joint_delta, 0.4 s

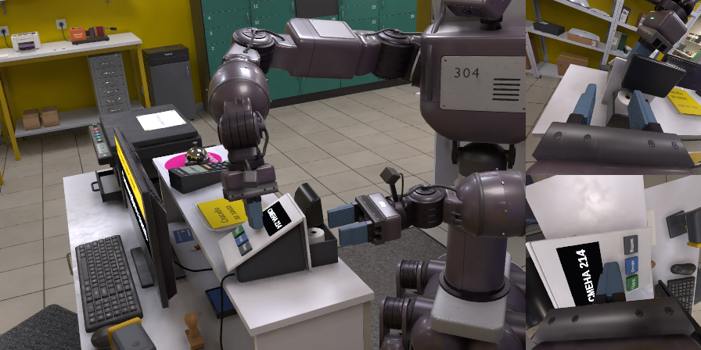R joints 88 69 -93 80 -72 60 -18, 695 -349 99, 19 18 -97, 67 -74 0, 0. L joints 65 18 -68 83 -20 -22 91, 644 -199 82, 61 -79 -6, -78 -61 12, 51. Torso joints 275. Camera 1548 104 585, -83 -42 -38, -42 91 -8

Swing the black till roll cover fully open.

R482492493497493480499500 L399415635430331602506500 T498
